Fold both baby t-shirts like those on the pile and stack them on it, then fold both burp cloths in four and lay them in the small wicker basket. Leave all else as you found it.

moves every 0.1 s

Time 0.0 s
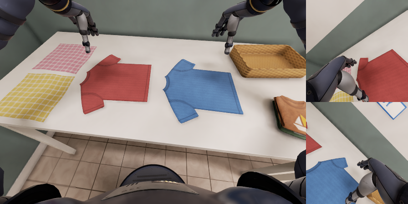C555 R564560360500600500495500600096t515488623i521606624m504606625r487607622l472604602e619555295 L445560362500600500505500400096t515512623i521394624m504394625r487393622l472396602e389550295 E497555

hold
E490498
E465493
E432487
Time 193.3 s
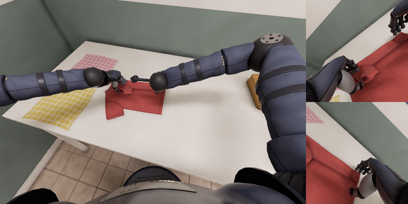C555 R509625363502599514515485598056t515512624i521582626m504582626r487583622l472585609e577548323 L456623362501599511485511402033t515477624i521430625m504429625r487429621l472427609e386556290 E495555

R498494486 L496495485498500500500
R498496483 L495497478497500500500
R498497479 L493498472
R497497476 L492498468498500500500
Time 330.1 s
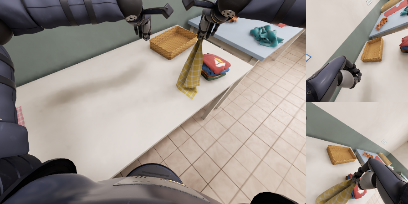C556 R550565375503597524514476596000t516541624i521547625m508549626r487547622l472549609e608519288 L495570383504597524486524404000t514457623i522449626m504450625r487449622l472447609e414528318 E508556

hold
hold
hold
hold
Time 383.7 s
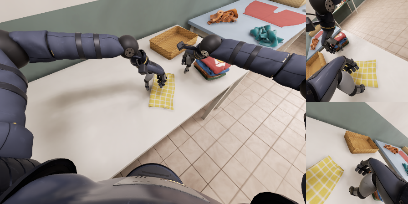C556 R545610382488599503501497600050t515514624i521579625m504579625r487580622l472581609e606554298 L503609348496599489408492462050t515486625i521421625m504421625r487421622l473418609e408545319 E508556

R497501491501498503500 L487501512499487497500e487498493
R495501490500498503500e507507495 L490501513499486496500e490499495
R494503489500497504500e507508494 L491504514498485495500
R493506488500497504500 L493506516498484495500
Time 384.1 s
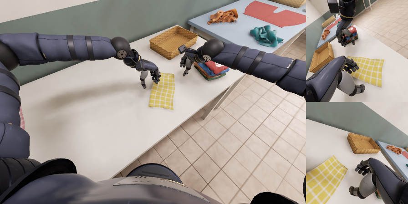C556 R542611378483598504497496600050t515514624i521579625m504579625r487580622l472581609e609556295 L498610353505599486418496443050t515486625i521421625m504421625r487421622l473418609e404545316 E508556

R492507487500497504500 L495508518499484495500
R490508486500497504500 L497509518499484494500
R490509486500497503500 L499510517499484494500
R491509487500497503500 L500511516500485495500
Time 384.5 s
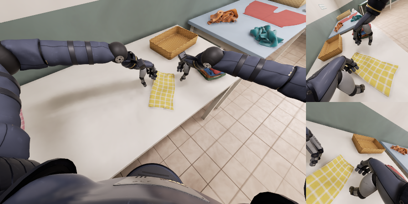C556 R538615372477597503493495600050t515514624i521579625m504579625r487580622l472581609e611559293 L497614361517598487435501424050t515486625i521421625m504421625r487421622l473418609e403548316 E508556

R491510488500497503500 L501511515501487496500
R492510489500498502500 L502510513501488497500
R492509490500498501500 L504509510501490497500
R493508492500499501500 L505509508501492498500
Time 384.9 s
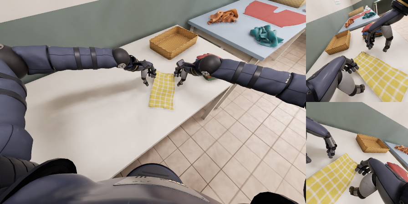C556 R534619367474597502490495599050t515514624i521579625m504579625r487580622l472581609e612562291 L498619367524597491450505414050t515486625i521421625m504421625r487421622l473418609e404553317 E508556

R493508494 L505509506501494499500
R493508495501500500500 L505508504501495500500
R494508496 L505508503501495500500e506505503
R494508498 L505508502501496500500
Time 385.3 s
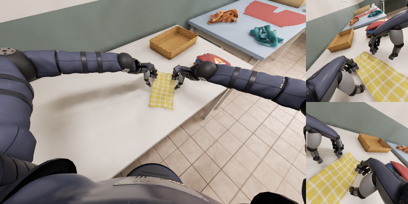C556 R532623365474596503490494599050t515514624i521579625m504579625r487580622l472581609e611565292 L501623369526596495458506410050t515486625i521421625m504421625r487421622l473418609e407556318 E508556

R493508499 L505508501500497500500
R494507500 L506507501500497500500
R495506500501500500500 L505506501
R495506500 L505505500501499500500
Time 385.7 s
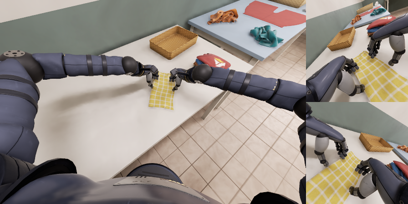C556 R529626365474596504490493599050t515514624i521579625m504579625r487580622l472581609e610567292 L503626370526596496462506408050t515486625i521421625m504421625r487421622l473418609e409559319 E508556

R495505500 L505505499501499500500
R497504500 L504504499
R498502500 L502502500
hold
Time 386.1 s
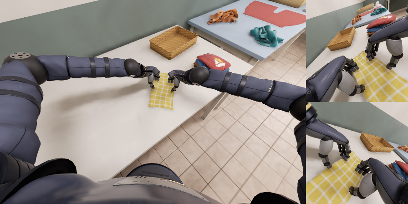C556 R527628365474596504490493599050t515514624i521579625m504579625r487580622l472581609e608568293 L505628370526596497462507408050t515486625i521421625m504421625r487421622l473418609e411561319 E508556

R500500500
hold
hold
R500502500 L500502500
R500504500 L500504500
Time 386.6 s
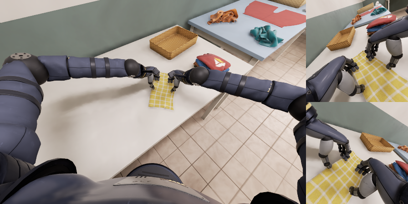C556 R527629365474596504490493599050t515514624i521579625m504579625r487580622l472581609e608569293 L505628370526596497462507408050t515486625i521421625m504421625r487421622l473418609e411561320 E508556

R500506500 L500506500499500500500
R500507500499500500500 L500507500
R500508500 L500508499
R499508500 L500509499499500500500
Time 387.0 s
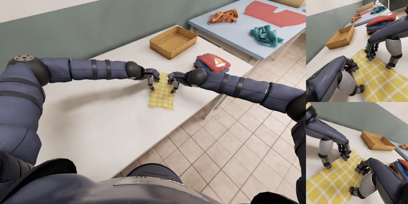C556 R527632365474597503490494599050t515514624i521579625m504579625r487580622l472581609e607570293 L505632370526596496462506408050t515486625i521421625m504421625r487421622l473418609e411563319 E508556

R499508499 L501508500
R500507499499500500500 L501507500
R500506500 L500506500
R500504501 L500505500499500501500
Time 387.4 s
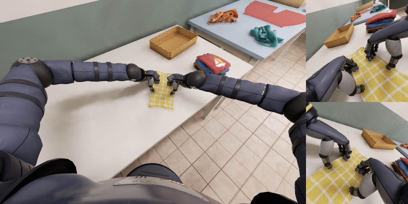C556 R527635365474596502489495599050t515514624i521579625m504579625r487580622l472581609e607572293 L505635370526596495462505408050t515486625i521421625m504421625r487421622l473418609e412564320 E508556

R500502500
hold
R500501500
hold
Lm500499500
Lt500500499
Rt500506500i500495500m500495500r500495500l500495500 Lt500494500i500505500m500505500r500505500l500505500
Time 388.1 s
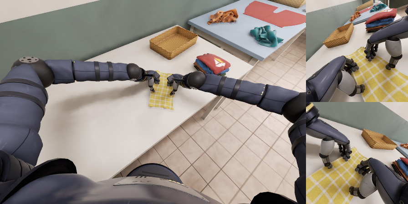C556 R527635365474597502490495599050t515514624i521579625m504579625r487580622l472581609e607572294 L505635370525597494462504408050t515485624i521421625m504421625r487421622l473418609e413564320 E508556

L500501499501499499500t500495500m500505500
R500501500501500500500i500495500m500495500r500495500l500495500 Lt500495500i500505500r500505500l500505500
Rt500504500i500495500m500495500r500495500l500495500 Lt500496500i500505500m500505500r500505500l500505500
Ri500495500m500495500r500495500l500495500 L500501500501500500500t500496500i500505500r500505500l500505500
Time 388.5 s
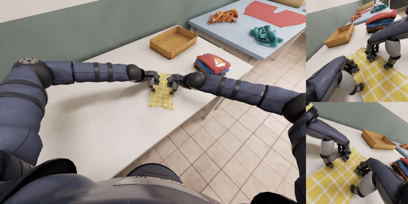C556 R527635365474597503489494599037t515520624i521572625m504572625r488574622l472574609e607572293 L505635370526596496463506407038t515480624i521428625m504427625r487427622l473426609e412565320 E508556

R500501500501500501500t500503500i500495500m500495500r500495500l500495500 Lt500496500i500505500m500505500r500505500l500505500
Rt500504500i500495500m500495500r500495500l500495500 Lt500496500i500505500m500505500r500505500l500505500
Ri500495500m500495500r500495500l500495500 L500501500501500499500t499496500i500505500m500505500r500505500l500505500
R500501500501500500500t500504500i500495500m500495500r500495500l500495500 Lt499495500i500505500m500505500r500505500l500505500
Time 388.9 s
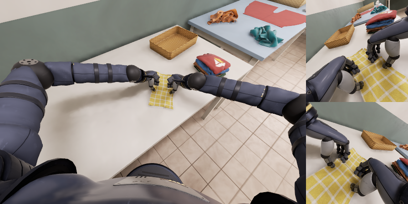C556 R527635365473596505489492599027t515524624i521566625m504566625r488568622l472568609e607573293 L505635370527596497463508407028t515476625i521435625m504432625r487434622l473432609e412566319 E508556

Rt500504500i500495500m500495500r500495500l500495500 L499501500501500500500t499495500i500505500m500505500r500505500l500505500
Rt500504500i500495500m500495500r500495500l500495500 L500502500501500500500t500495500i500505500m500505500r500505500l500505500
R500501500501500500500t500504500i500495500m500495500r500495500l500495500 Lt500495500i500505500m500505500r500505500l500505500
Rt500505500i500495500m500495500r500495500l500495500 L500501500501500499500t499495500i500505500m500505500r500505500l500505500
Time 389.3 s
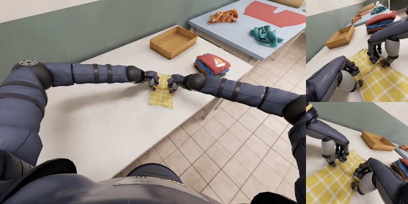C556 R527635365474596506489490599017t516528624i521560626m504560625r488562622l472561609e607573293 L505635370527596498463509408016t516470625i521441625m504438625r487439622l472438609e412566319 E508556

Rt500505500i500495500m500495500r500495500l501495500 Lt499495500i500505500m500505500r500505500l500505500
R500501500501500500500t499505500i500494500m500495500r500495500l501495500 L500501500501500500500t499494500i500505500m500505500r500505500l500505500
Rt499505500i500494500m500495500r500495500l500495500 L500502500501500500500t500494500i500506500m500505500r500506500l500505500
Rt500505500i500494500m500495500r500495500l500495500 Lt500494500i500506500m500506500r500506500l500505500
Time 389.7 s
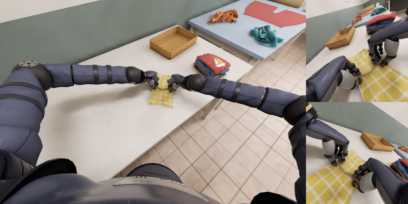C556 R527635365474596508489489599005t515534624i521553626m504555625r488556622l472555609e607574292 L505635370527596500463511408004t515464625i521447626m504444626r487445622l472445609e411567319 E508556

R499501499501500501500t500505500i500494499m500495500r500495500l500495500 L500502499500500499500t500493500i500506499m500506500r500506500l500505500
Rt500506500i500494499m500495500r500495500l500495500 Lt500493499i500506498m500506499r500506500l500505500
Rt500506500m500494500r500495500l500496500 L499502499500500500500t500491499m500507499r500505500l500504500
Rt500508499r500495500 Lt501490497m500503498
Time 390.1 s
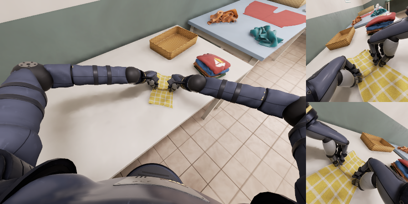C556 R527634365473596509489488599000t515536626i522550625m504551627r488550622l472550609e608574292 L505635370528596501463512408000t515463626i521448626m504448627r487452622l472450609e411567319 E508556

Rt501516494i498491496m500494497 Lt502477491i499512495m500506496
Rt503530487i497485493m500491494 Lt504465483i498519491m501510494
Rt505539481i497480490m501488493 Lt504462480i497521490m501511494
Rt505539481
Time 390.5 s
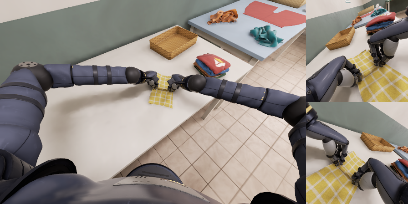C556 R527635365473596509489488599000t516537625i523548625m505550626r488547622l472549609e608574292 L505635370528596501463512408000t515461625i522448626m505448626r487453622l472451609e411567318 E508556

Ri495483491
Ri496481490 Lt504463481
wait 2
R500500501 L500501500
R500498501499500499500 L500498500e501494502
